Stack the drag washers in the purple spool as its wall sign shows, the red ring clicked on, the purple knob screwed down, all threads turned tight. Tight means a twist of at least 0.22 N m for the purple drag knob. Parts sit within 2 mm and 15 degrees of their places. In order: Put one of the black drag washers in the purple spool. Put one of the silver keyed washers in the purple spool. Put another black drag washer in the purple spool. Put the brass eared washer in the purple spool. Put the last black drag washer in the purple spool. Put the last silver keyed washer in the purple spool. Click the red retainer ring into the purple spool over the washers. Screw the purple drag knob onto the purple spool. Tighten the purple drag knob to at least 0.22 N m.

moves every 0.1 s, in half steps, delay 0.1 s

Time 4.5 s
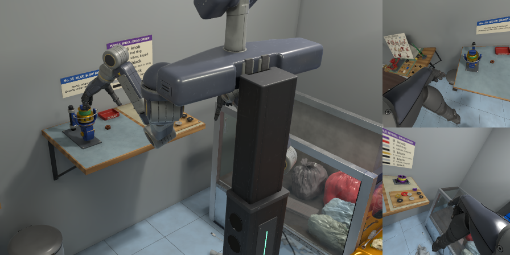C527 R536684651480593532524473593072t515488623i515606624m506544574r490540566l478539560e589697576 L426666617518596522597486481096t515512623i521394624m504394625r487393622l472396602e481678586

B526501505
B534502506
B541503506
B546503507
B550503509
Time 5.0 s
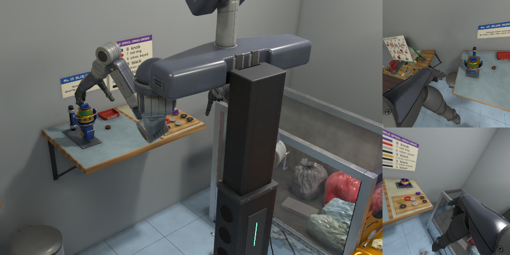C527 R525684663479593531523473594072t515488623i515606624m506544574r490540566l478539560e578697589 L416666627518596523597486482096t515512623i521394624m504394625r487393622l472396602e471678597

B553504510
B555504509
R499498497 B555503509
B554503509
B553504509
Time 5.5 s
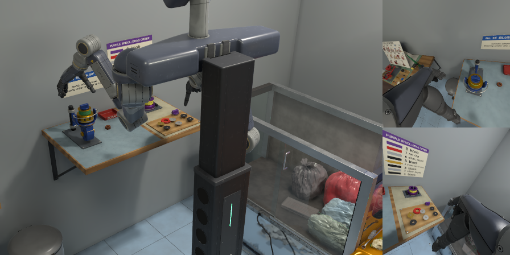C527 R502684685478593531520474594072t515488623i515606624m506544574r490540566l478539560e557697614 L394666646517596523598486486096t515512623i521394624m504394625r487393622l472396602e450678617

B550503509
B545503508
B539502507
B532502505
B524501504
